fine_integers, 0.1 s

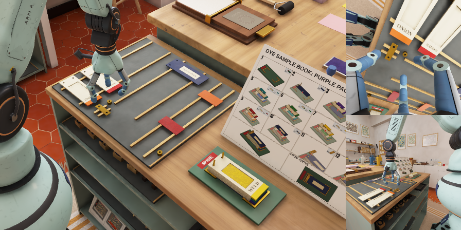R 378 141 73, -1 0 -100, 100 1 -1, 71, tips 0 -62 146, 29 17 147, -30 17 146. Base. Camera -174 -639 880, 53 48 -70, 70 -72 3
37826,14106,7264,-22052,-22290,157,7052,0,-6190,14636,2879,1707,14659,-2974,1729,14636,0,0,0

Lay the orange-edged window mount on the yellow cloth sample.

37136,19230,7064,-22034,-22276,54,7086,0,-6194,14632,2904,1731,14667,-2941,1721,14628,-3,14,0
